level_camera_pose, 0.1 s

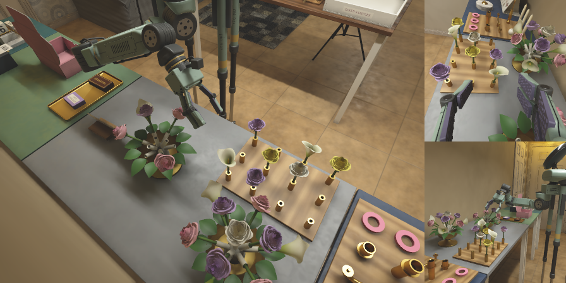R -27 506 489, 52 63 -58, -62 -19 -76, 76. Base. Camera 737, -2 79 61, 100 3 0
R493627372552563442438481424076 B500500500

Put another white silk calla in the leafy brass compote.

R497630366553560439429492430076
